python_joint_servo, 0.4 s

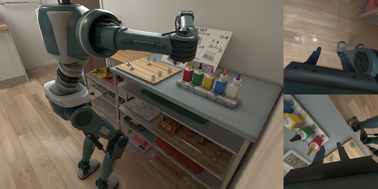R joints 86 74 -76 109 -88 100 153, 408 -366 1012, 0 0 -100, -89 47 0, 40. L joints 26 40 -117 73 -162 28 -86, 143 290 462, -1 0 -100, -1 -100 1, 61. Torso joints 397. Base. Camera -311 -790 1309, 61 59 -53, 70 -71 1
right.servo_j([1.496, 1.283, -1.326, 1.901, -1.532, 1.745, 2.673])
right.gripper.move(0.040)
left.servo_j([0.457, 0.696, -2.038, 1.271, -2.823, 0.480, -1.506])
left.gripper.move(0.061)
torso.move(0.397)
base.move(0.000, 0.000, 0.000)

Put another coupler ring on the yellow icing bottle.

right.servo_j([1.495, 1.166, -1.368, 2.060, -1.528, 1.703, 2.643])
right.gripper.move(0.043)
left.servo_j([0.460, 0.701, -2.038, 1.281, -2.824, 0.485, -1.506])
torso.move(0.395)
